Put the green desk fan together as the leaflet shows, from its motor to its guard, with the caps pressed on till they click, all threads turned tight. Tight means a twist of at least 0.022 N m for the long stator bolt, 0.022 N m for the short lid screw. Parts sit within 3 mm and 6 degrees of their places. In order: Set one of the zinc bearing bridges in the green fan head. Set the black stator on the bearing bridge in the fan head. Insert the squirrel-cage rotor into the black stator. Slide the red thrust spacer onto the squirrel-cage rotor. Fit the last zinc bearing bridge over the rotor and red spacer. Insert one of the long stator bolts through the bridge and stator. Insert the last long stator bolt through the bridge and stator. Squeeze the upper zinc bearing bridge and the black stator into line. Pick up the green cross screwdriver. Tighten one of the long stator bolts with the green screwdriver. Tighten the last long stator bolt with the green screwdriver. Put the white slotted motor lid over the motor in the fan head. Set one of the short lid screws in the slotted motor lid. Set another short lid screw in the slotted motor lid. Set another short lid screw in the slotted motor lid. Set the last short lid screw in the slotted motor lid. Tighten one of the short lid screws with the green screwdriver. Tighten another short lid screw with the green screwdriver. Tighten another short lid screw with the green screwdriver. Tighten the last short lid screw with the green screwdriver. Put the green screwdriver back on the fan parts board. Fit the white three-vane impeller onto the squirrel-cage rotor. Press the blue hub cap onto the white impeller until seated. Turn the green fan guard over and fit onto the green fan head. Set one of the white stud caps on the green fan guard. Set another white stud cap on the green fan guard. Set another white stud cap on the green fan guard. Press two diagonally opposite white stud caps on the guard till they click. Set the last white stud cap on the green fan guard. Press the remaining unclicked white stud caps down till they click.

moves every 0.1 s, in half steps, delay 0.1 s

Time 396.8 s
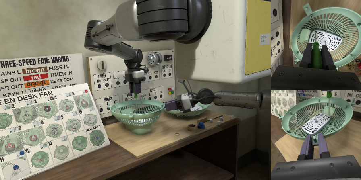C512 R530575508405526519520500598015e652562475 L495561531500600500581500442022e468492458

L499498502500376500500
L500500500500378500500e503492502
L500500500500378500500
L500498500500378500500
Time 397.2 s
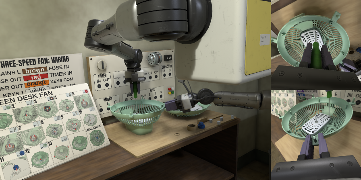C512 R530575508405526519520500598015e652562475 L495561531500600500597500526022e468490458

L498500499500378500500e500496500
L498500499500378500500
L501500498501378498500e502488504
L501500498501376498500
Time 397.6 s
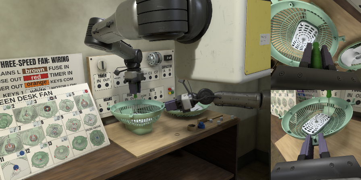C512 R530575508405526519520500598015e652562475 L495561531500600500541500591022e468489458

L500500500500378500500
L500500500500378500500e503492502
L500500500500386500500
L498502499500426500500
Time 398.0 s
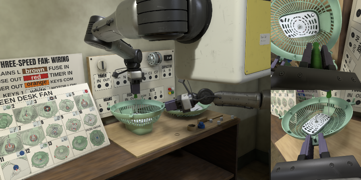C512 R530575508405526519520500598015e652562475 L495561531500600500456500590022e469488458

L498506499500478500500
L500506500500544500500
L500504500500594500500e500506500
L500504500500620500500
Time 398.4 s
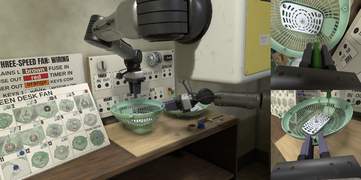C512 R530575508405526519520500598015e652562475 L495562531500600500456500590022e469488458

L500504500500626500500
L500504500500626500500e498510499
L500504500500626500500
L500502500500626500500
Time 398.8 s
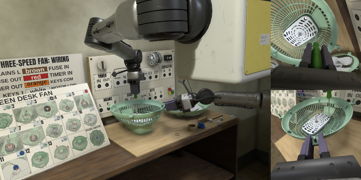C512 R530575508405526519520500598015e652562475 L495562531500600500542500591022e468490458

L501502498500626500500e498506499
L501502498500626500500
L501502498499626502500
L500502500499624502500e501504498
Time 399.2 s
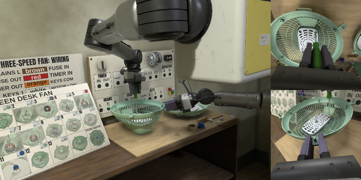C512 R530575508405526519520500598015e652562475 L495562531500600500597500523022e468492458

L500502500500622500500
L500502500500622500500
L501502498502624501500e498500499
L500502500502624501500
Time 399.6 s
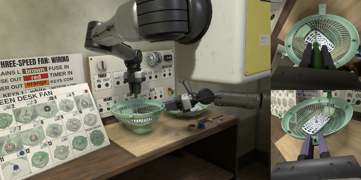C512 R530575508405526519520500598015e652562475 L495562531500600500579500439022e468493458

L498502499500624500500
L498502499500624500500e498504499
L498502499502624501500
L500502500502624501500
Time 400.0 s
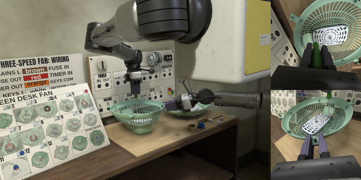C512 R530575508405526519520500598015e652562475 L495562531501600500502500400022e467493457

L500502500500624500500e502502501
L498502499500624500500
L498502499502624501500
L498502499502624501500
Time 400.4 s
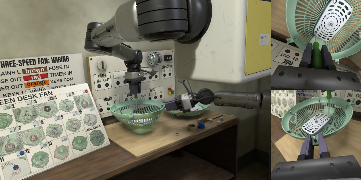C512 R530575508405526519520500598015e652562475 L495562531500600500423500436022e467494457

L499502502500614500500e503500502
L499502502500574500500
L500502500
hold
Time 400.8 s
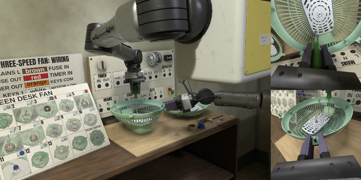C512 R530575508405526519520500598015e652562475 L495562531500600500400500496022e467494457

hold
L500498500500494500500
L500496500500480500500
L500496500500442500500
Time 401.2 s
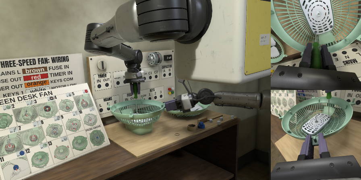C512 R530575508405526519520500598015e652562475 L495562531500600500400500494022e467494457

L500498500500404500500
L500500500500384500500e500498500
L500500500500380500500
L500498500500378500500e502490501
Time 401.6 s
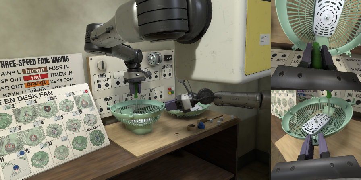C512 R530575508405526519520500598015e652562475 L495561531500600500426500432022e467494457

L500498500500378500500
L500498500500380500500
L500502500500380500500e502498501
L500500500500380500500
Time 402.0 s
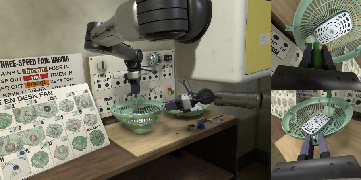C512 R530575508405526519520500598015e652562475 L495561531500600500504500400022e467493457

L499500502500378500500e503492502
L500500500500378500500
L500500500500380500500
L500500500500380500500e503492502
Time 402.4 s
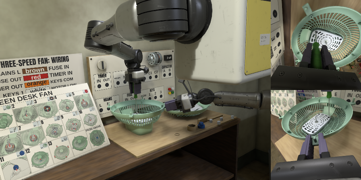C512 R530575508405526519520500598015e652562475 L495561531500600500580501440022e468492458

L500500500500380500500
L500498500500378500500
L500500500501378498500e498494499
L500500500501380498500
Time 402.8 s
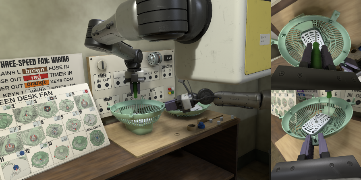C512 R530575508405526519520500598015e652562475 L495561531500600500597500522022e468491458

L500498500500380500500
L501500498500378500500e503490502
L500500500500380500500
L500500500500380500500
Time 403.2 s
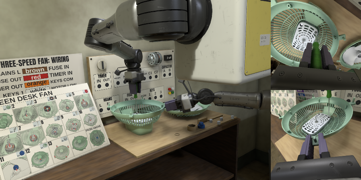C512 R530575508405526519520500598015e652562475 L495561531500600500546500589022e469489458

L498500499500380500500e502492501
L498500499500378500500
L500498500501386498500e502490504
L500500500500420500500
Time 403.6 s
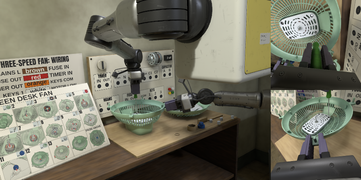C512 R530575508405526519520500598015e652562475 L495561531500600500462500592022e469488458

L500498500500458500500
L500500500500484500500
hold
hold
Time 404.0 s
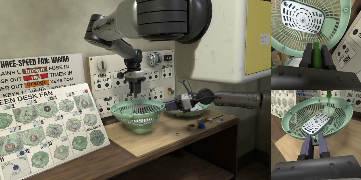C512 R530575508405526519520500598015e652562475 L495561531500600500437500578022e469487459

L500500500500500500500
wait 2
L500502500
L500504500
L501506498500508500500
L501504498500548500500
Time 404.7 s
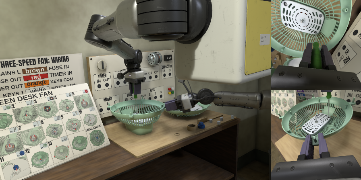C512 R530575508405526519520500598015e652562475 L495562531500600500438500579022e469488459

L500504500500594500500e498508499
L498504499500620500500
L498504499500626500500e497506498
L501504498500626500500
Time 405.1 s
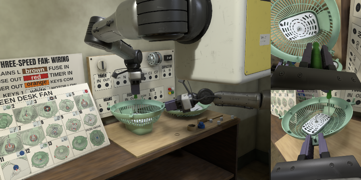C512 R530575508405526519520500598015e652562475 L495562531500600501510499600022e468489458

L503504500499624502500
L503504500500624500500e502506501
L500504500500618500500
L500504500500578500500
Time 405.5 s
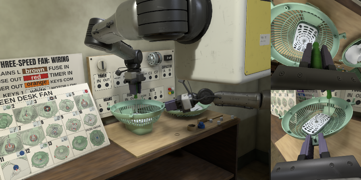C512 R530575508405526519520500598015e652562475 L495562531500600500582500557022e468490458

hold
L501504498
hold
L501504498500510500500
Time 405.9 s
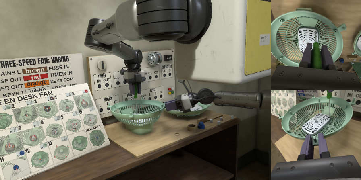C512 R530575508405526519520500598015e652562475 L495562531500600500589500545022e468491458

L501504498500550500500
L501504498500594500500
L501504498500620500500e498508499
L501504498498626499500
